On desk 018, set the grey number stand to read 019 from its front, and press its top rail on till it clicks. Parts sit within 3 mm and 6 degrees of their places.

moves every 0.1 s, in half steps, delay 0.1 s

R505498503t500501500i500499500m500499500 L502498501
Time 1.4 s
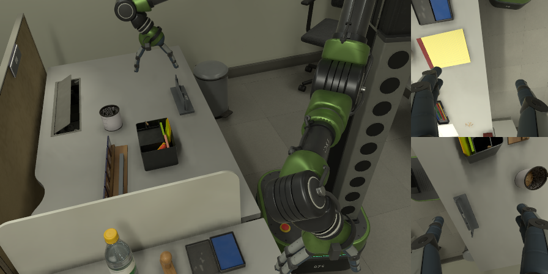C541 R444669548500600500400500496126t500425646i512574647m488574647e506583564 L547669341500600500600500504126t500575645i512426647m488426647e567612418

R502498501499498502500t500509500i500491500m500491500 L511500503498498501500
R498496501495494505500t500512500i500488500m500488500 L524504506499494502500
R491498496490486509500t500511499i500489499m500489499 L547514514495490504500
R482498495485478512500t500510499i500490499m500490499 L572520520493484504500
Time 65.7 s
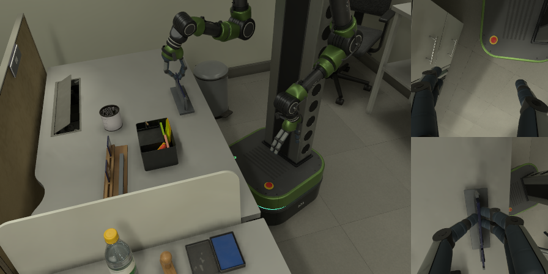C541 R458704587506599508596492528000t500491645i512508647m488508647e531676643 L573764535486598489579517559126t500575645i512426647m488426647e627664576

R501512502
R501514502
R502514501
R500514500
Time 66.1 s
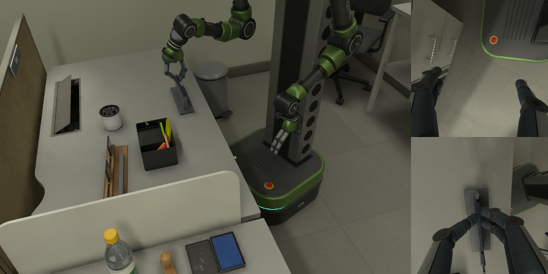C541 R458707588506599508596492528000t500491645i512508647m488508647e532676644 L573764535486598490579517559126t500575645i512426647m488426647e627664576

R500512500
hold
hold
hold
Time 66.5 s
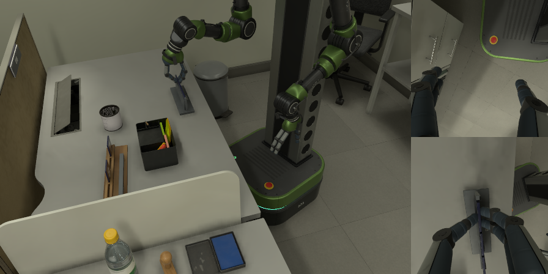C541 R458708588506600508596492528000t500491645i512508647m488508647e532676644 L573764535486598489579517559126t500575645i512426647m488426647e627664576

hold
Rt500505498i500495498m500496498
R502494499t500501500i500499500m500499500
R502484499t500498500i500502500m500501500
R500468500t500497500i500503500m500502500
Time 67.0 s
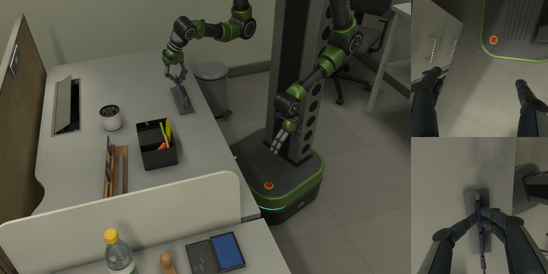C541 R458707587506599508596492528002t500489646i512509647m488509647e532676644 L573764535486598489579517559126t500575645i512426647m488426647e627664576

R495444495t500496499i500504499m500504499
R486424485t500493500i500508500m500508500
R461432457500502500500t500491500i500510500m500511500
R437454430498504501500
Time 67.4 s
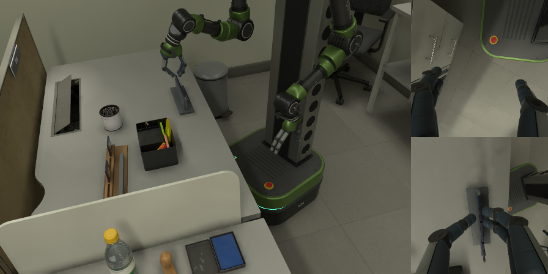C541 R456697585506600507596492528017t500482645i512517647m488516647e526676639 L573764535486598489579517559126t500575645i512426647m488426647e627664576

R417476409498506501500
R409490400498506501500t500498500
R406496397496506501500
R406498397497506503500
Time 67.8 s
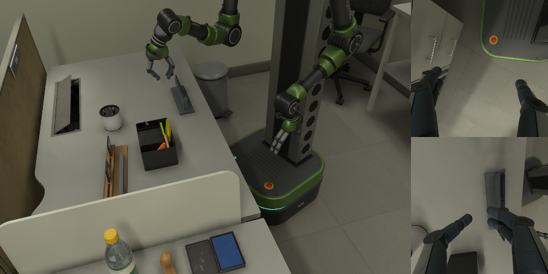C541 R441694569507600506597492525026t500478645i512521647m488521647e510675623 L573764535486598490579517559126t500575645i512426647m488426647e627664576

R408498399497506503500
R408496399497506503500
R408498399495506504500
R408498399495506504500
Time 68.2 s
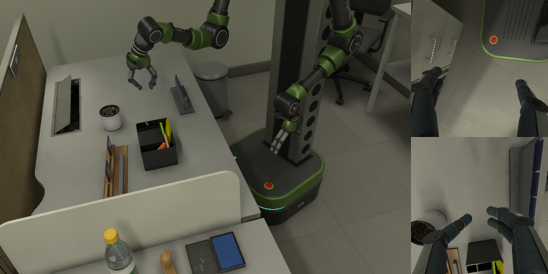C541 R425694551506600505598493521026t500478645i512521647m488521647e496668609 L573764535486598490579517559126t500575645i512426647m488426647e627664576

R408498399495506504500
R409498400
R415498407497506503500
R424498417
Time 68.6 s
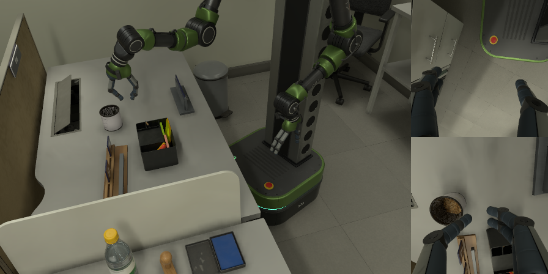C541 R409694534505600503598494518026t500478645i512521647m488521647e483657595 L573764535486598490579517559126t500575645i512426647m488426647e627664576

R441498435497504503500
R458498453
R477498475496502501500
hold
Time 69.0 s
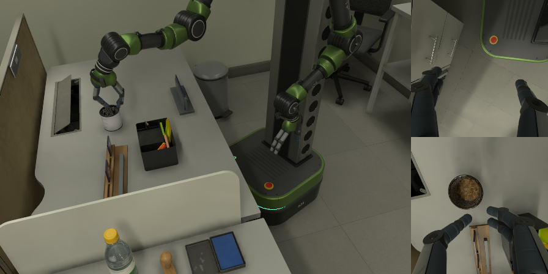C541 R401694524505600502599495516026t500478645i512521647m488521647e476647588 L573764535486598490579517559126t500575645i512426647m488426647e627664576

hold
hold
hold
B501503500
B505512500
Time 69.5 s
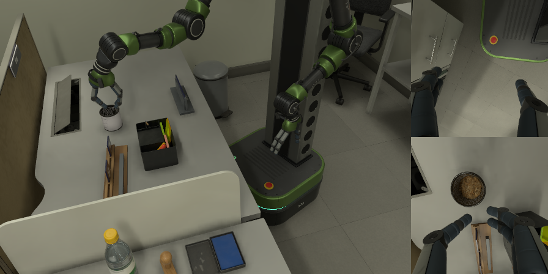C541 R400694524505600501599495516026t500478645i512521647m488521647e475647587 L573764535486598490579517559126t500575645i512426647m488426647e628664576

B510524500
B514536499
B518546499
B521554500
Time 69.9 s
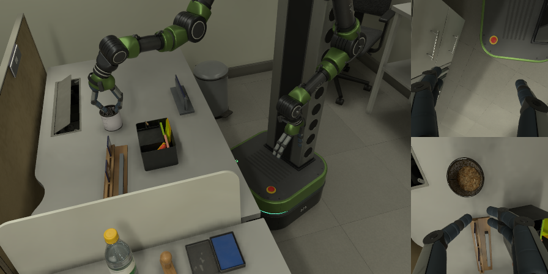C541 R403694513505600501599495516026t500478645i512521647m488521647e480647572 L576764523486598489579517559126t500575645i512426647m488426647e631665561

B522557500
B522557499
B521554499
B519549500
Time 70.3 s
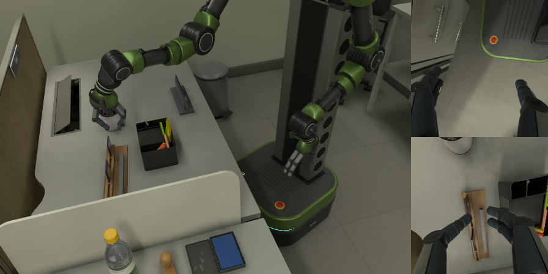C541 R411694486505600501599495516026t500478645i512521647m488521647e487647547 L584764497486598490579517559126t500575645i512426647m488426647e639664535

B516541500
B512530500
B507518500
hold
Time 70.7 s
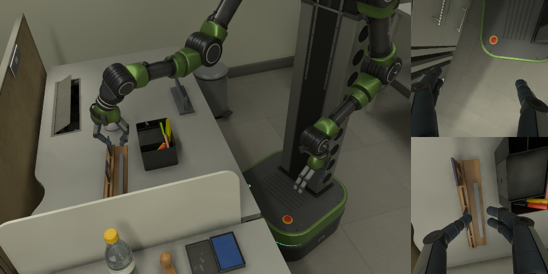C541 R416694469504600501599495516026t500478645i512521647m488521647e491647532 L588764480486599490579517559126t500575645i512426647m488426647e643664521

hold
hold
hold
hold
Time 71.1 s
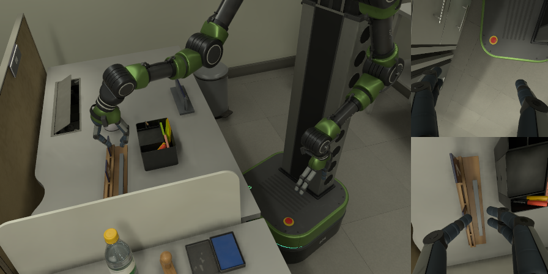C541 R415694470505600501599495516026t500478645i512521647m488521647e491647533 L588764480486598489579517559126t500575645i512426647m488426647e643664521

hold
hold
hold
hold
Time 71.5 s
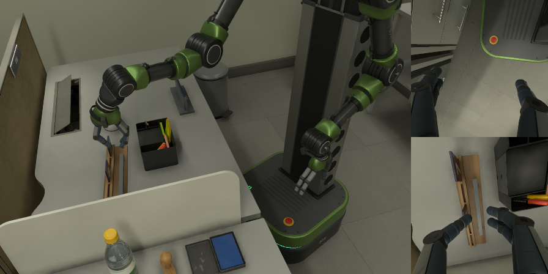C541 R416694469505600501599495516026t500478645i512521647m488521647e491647532 L589764480486598490579517559126t500575645i512426647m488426647e643664521

R499510504
R499522504
R498532507
R498532509
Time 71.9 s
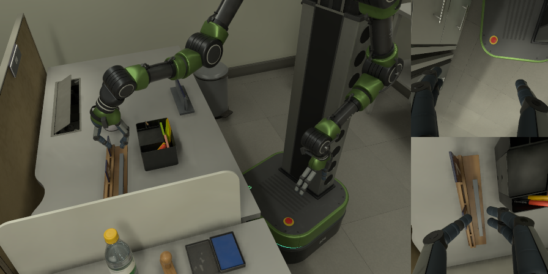C541 R415696469505600501599495516026t500478645i512521647m488521647e491647533 L588764480486598490579517559126t500575645i512426647m488426647e643664521

R500522506
hold
R501502504
R501500502
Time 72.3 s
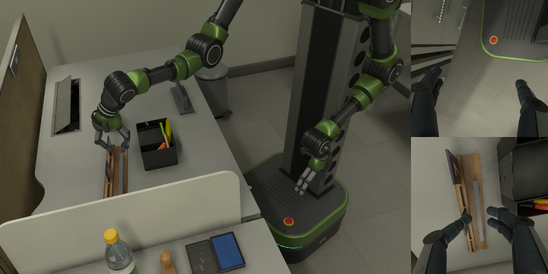C541 R415700470505600501599495516026t500478645i512521647m488521647e491648533 L588764480486598490579517559126t500575645i512426647m488426647e643664521

hold
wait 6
R502496501
hold
hold
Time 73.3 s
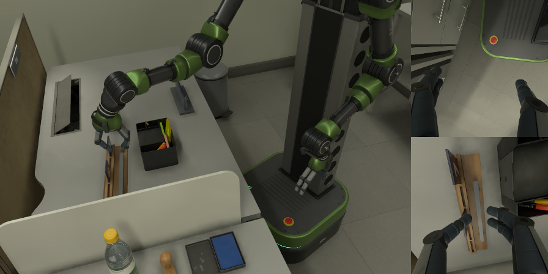C541 R415700470505600501599495516026t500478645i512521647m488521647e491648533 L588764480486598490579517559126t500575645i512426647m488426647e643664521

hold
R501510502
R501524502
R499546504
R499562504498500501500
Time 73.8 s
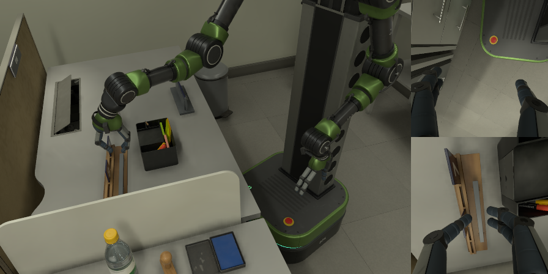C541 R415703470505600501599495516026t500478645i512521647m488521647e491648533 L588764480486598490579517559126t500575645i512426647m488426647e643664521

R501572504
R501570502
R502556501
R502542501
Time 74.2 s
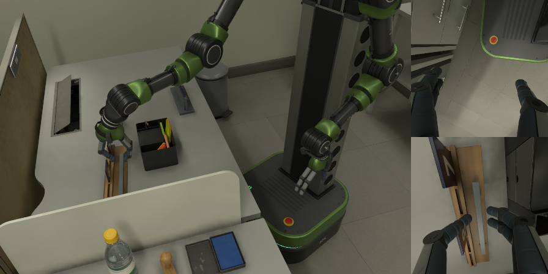C541 R415715470505600501599495516026t500478645i512521647m488521647e491647533 L588764480486598490579517559126t500575645i512426647m488426647e643664521

R502530501
R501522502t500504500i500495500m500496500
R501514502t500505500i500494500m500495500
R501508502t500505500i500494500m500495500
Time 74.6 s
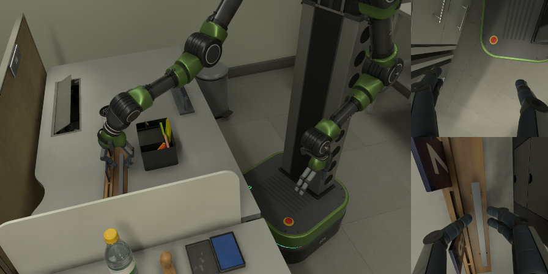C541 R415720471505600500599495516022t500480645i512519647m488519647e490646533 L588764480486598490579517559126t500575645i512426647m488426647e643664521

Rt500505500i500494500m500495500
R502500501t500505500i500494500m500495500
Rt500505500i500494500m500495500
Rt500499500i500499499m500495500
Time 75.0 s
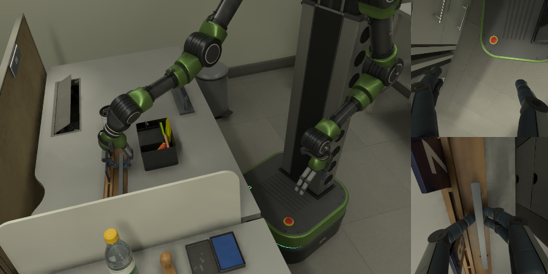C541 R415721471504600500599496516011t500485646i512513647m488514647e490646532 L588764480486598490579517559126t500575645i512426647m488426647e643664521

Rt500504498i500496498m500498499
Rt500509496i500493497m500495497
R500492500t500514494i500490496m500492496
R500480500i500489496m500491496
R501458502
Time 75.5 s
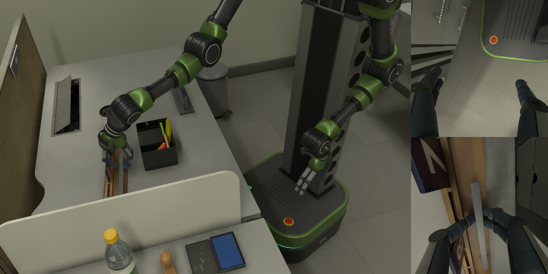C541 R415720470505600500599495516009t500486645i512512647m488513646e490646532 L588764480486598490579517559126t500575645i512426647m488426647e643664521

R502434501m500490496
R502408501
R502388501
R513384511500498500500
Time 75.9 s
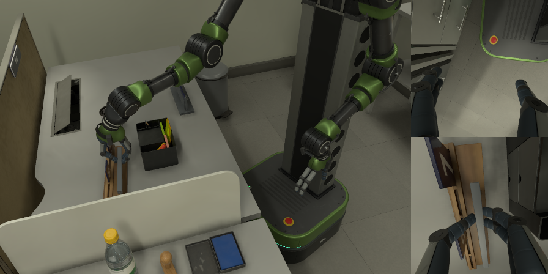C541 R415709470504600500599496516009t500486645i512512647m488513646e492648534 L588764480486598490579517559126t500575645i512426647m488426647e643664521

R535398530
R559426550499496498500
R581458569499494498500
R594482580499494498500
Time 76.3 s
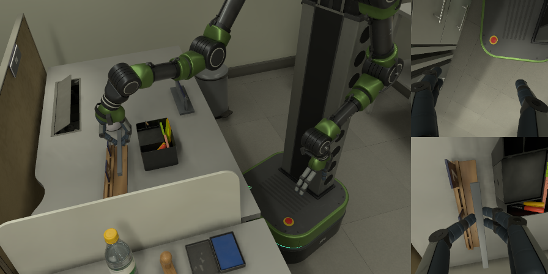C541 R421693475504600500598496517009t500486645i512512647m488513646e498656540 L588764480486598490579517559126t500575645i512426647m488426647e643664521

R602494584499494498500
R602498584499494498500
R602500586501494498500
R602502586501494498500
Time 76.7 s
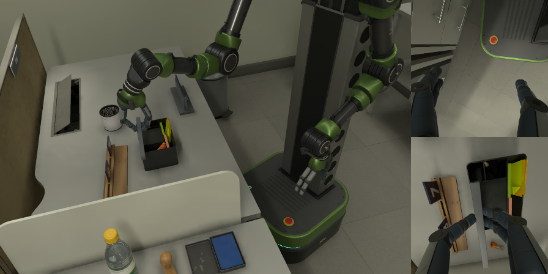C541 R437692489504600499598496521009t500486645i512512647m488513646e511667552 L589764480486598490579517559126t500575645i512426647m488426647e643664521

R604502586499492498500
R604502584499492498500
R602500584499494496500
R596500580499494498500
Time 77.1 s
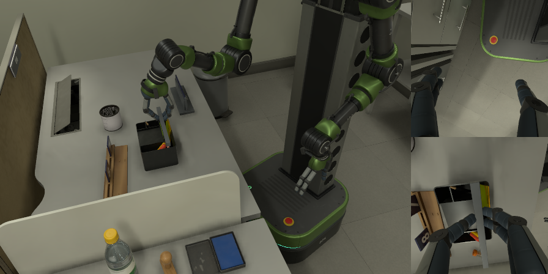C541 R455692504505600499597495525009t500486645i512512647m488513646e525674566 L588764480486598490579517559126t500575645i512426647m488426647e643664521

R588500573499494498500
R573500561
R554500545
R535500530501498498500
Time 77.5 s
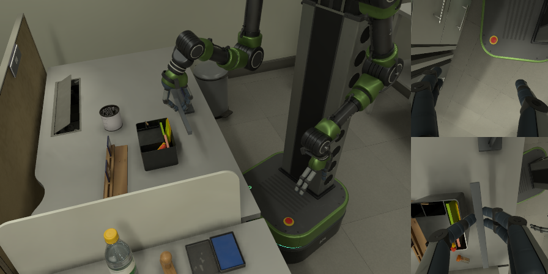C541 R469692515506600499596495528009t500486645i512512647m488513646e536676577 L589764480486598490579517559126t500575645i512426647m488426647e643665521

hold
hold
hold
hold
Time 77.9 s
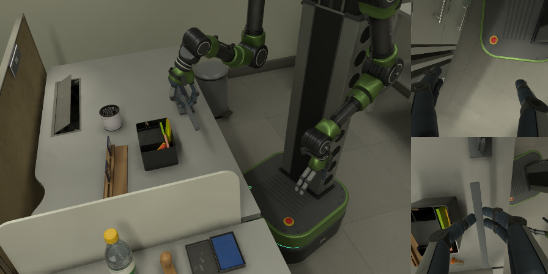C541 R472692518507600499596494529009t500486645i512512647m488513646e537676579 L588764480486598490579517559126t500575645i512426647m488426647e643664521

hold
hold
R500500500
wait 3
B499497500
B496489500
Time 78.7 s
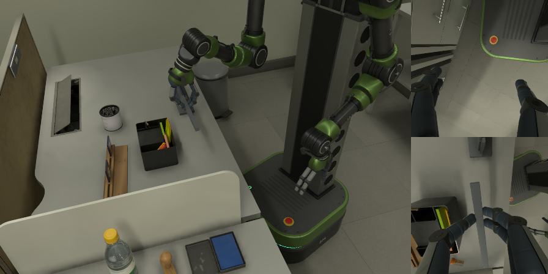C541 R472692518507600499596494529009t500486645i512512647m488513646e537676579 L588764480486598490579517559126t500575645i512426647m488426647e643664521

B492478500
B488467500
B484457500
B481449500
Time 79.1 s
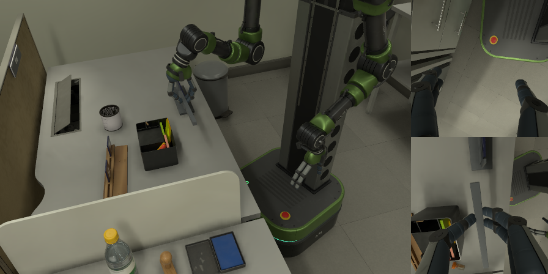C541 R468692531506600500596494529009t500486645i512512647m488513646e533676592 L584764493486598490579517559126t500575645i512426647m488426647e639664534

B480443500
B479441500
B478440500
B478442500
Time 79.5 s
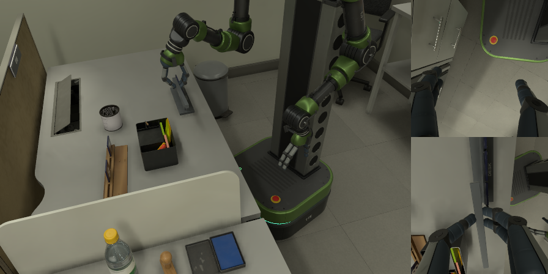C541 R460692558507600499596494529009t500486645i512512647m488513646e525676618 L576764520486598490579517559126t500575645i512426647m488426647e631664561

B480445500
B483452500
B485460500
B489469500
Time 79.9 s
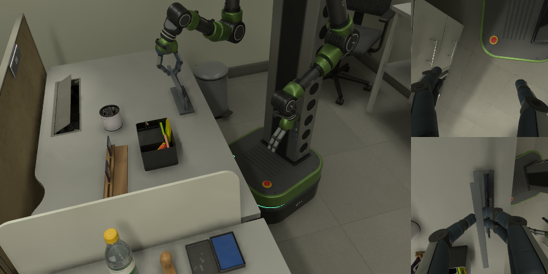C541 R453692581507600499596494529009t500486645i512512647m488513646e518676640 L569763542486598489579518559126t500575645i512426647m488426647e624664583

B493480500
B497492500
hold
hold
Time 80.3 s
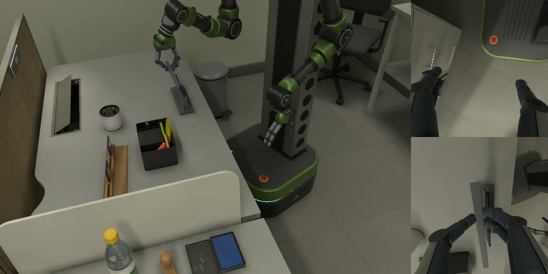C541 R451692586507600499596494529009t500486645i512512647m488513646e516676646 L568764547486598489579517559126t500575645i512426647m488426647e622664588

hold
hold
Rt500511496i500489495
hold
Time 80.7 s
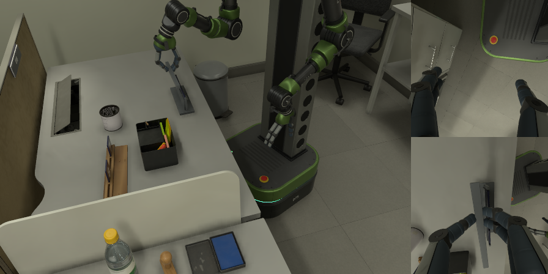C541 R451692585507600499596494529009t500486645i512512647m488513646e516676646 L568764547486598490579517559126t500575645i512426647m488426647e622664588

hold
hold
R509504494
R514512490
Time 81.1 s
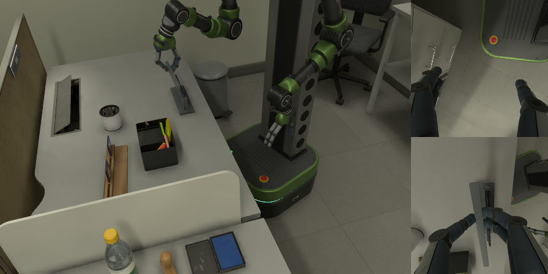C541 R452692585507600499596494529009t500486645i512512646m488513646e517676646 L568764547486598490579517559126t500575645i512426647m488426647e622664588

R516530489
R512546492
R507548496
R504540499
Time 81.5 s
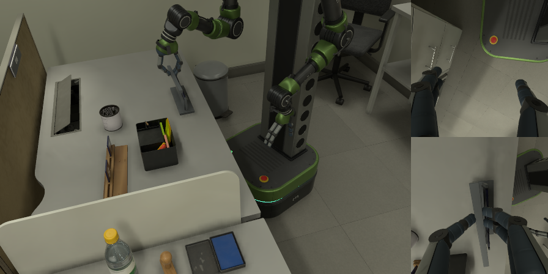C541 R454699583507600500596494529009t500486645i512512646m488513646e519677648 L568764547486598490579517559126t500575645i512426647m488426647e622664588

R502524499
hold
hold
hold
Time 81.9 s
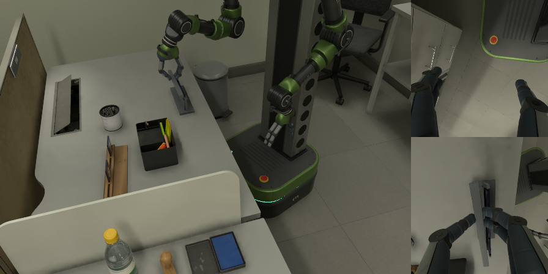C541 R454702583507600499596494529009t500486645i512512646m488513646e520677649 L568764547486598490579517559126t500575645i512426647m488426647e622664588

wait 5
R502500501498502501500
R507500502498502499500
R512498505498504499500
R514498505498504499500
R514500505498504499500
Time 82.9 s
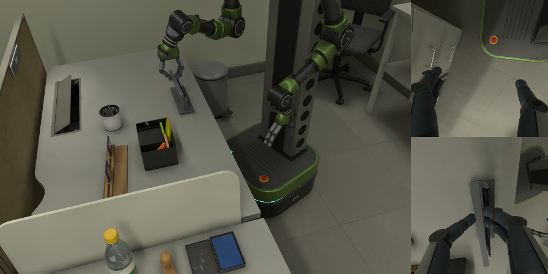C541 R455702583507600498596494527009t500486645i512512646m488513646e521677650 L568764547486598490579517559126t500575645i512426647m488426647e622664588

R514500505498502499500
R514500505498502499500i500490496m500489495
R514500505496504499500
R514500505
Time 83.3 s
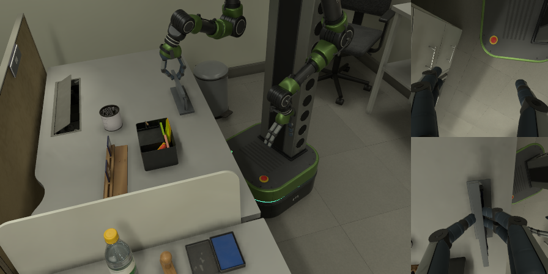C541 R457702584508600497596493526009t500486645i512512646m488512646e522676652 L568764547486598490579517559126t500575645i512426647m488426647e622664588

R512498505496504499500
R510500506
R507502504498502499500
R502506501498500499500
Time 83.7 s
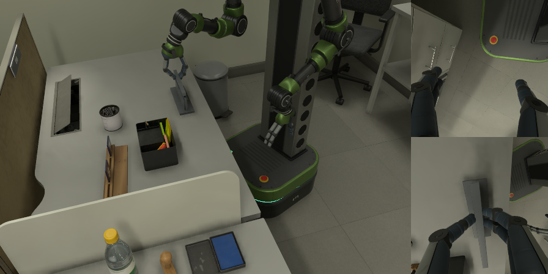C541 R459702585508600494597494524008t500486645i512512646m488512646e524676654 L568764547486598490579517559126t500575645i512426647m488426647e622664588

R500506500
R500506500498500499500
R501506502
R501506502498500501500
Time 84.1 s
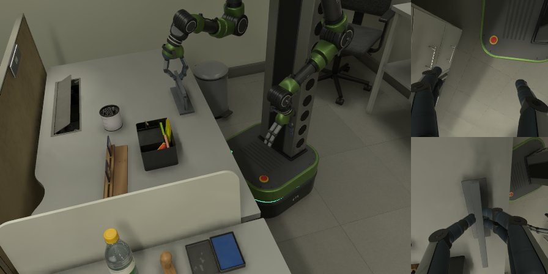C541 R459703585509599493597493524008t500486645i512512646m488512646e524676654 L568764547486598490579517559126t500575645i512426647m488426647e622664588

R498504501498498501500
hold
R500502500500500500500
R504502501500502500500
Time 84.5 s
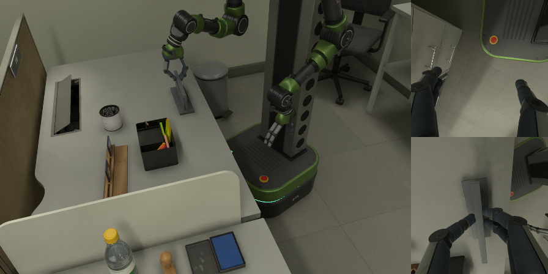C541 R459704585509599492597493525008t500486645i512512646m488512646e524676654 L568764547486598490579517559126t500575645i512426647m488426647e622664588

R506502500500504500500
hold
R501504498500500500500
R501504498502498499500
